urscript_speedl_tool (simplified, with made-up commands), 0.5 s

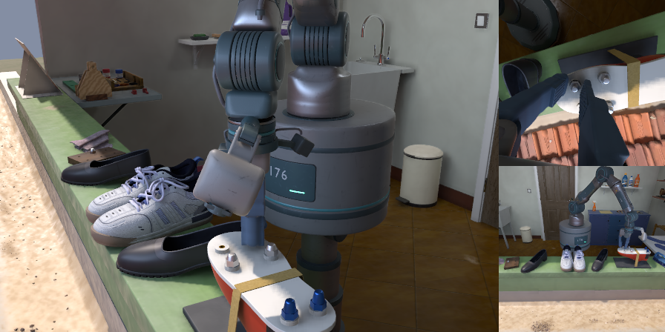R 2 326 639, 0 100 1, -6 1 -100, 24. Base. Camera 470, 0 33 95, 100 1 0

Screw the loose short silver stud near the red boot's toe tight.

speedl(in_tool([0.020, -0.013, 0.000, 0.00, 0.00, -2.23]), a=5)
rq_move(187)
set_base([0.000, 0.000, 0.000])
